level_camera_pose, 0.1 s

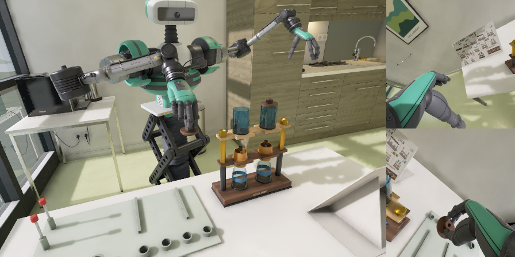R -26 239 616, -1 100 1, 36 1 -93, 15, tips 14 31 124, 24 62 125, 6 61 125, -10 43 56, -22 42 51. L 520 104 1096, 0 100 0, -61 0 79, 96, tips 15 12 123, 21 -106 124, 4 -106 125, -13 -107 122, -28 -104 102. Base. Camera 1309, -2 38 92, 100 5 0
R494560404499600501536501407015t500500500i500500500m500500500r500500500l500500500 L630526524500600500439500579096t500500500i500500500m500500500r500500500l500500500 B500500500

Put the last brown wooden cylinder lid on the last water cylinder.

R504554409500600501540501409000t501513496i499493498m500494497
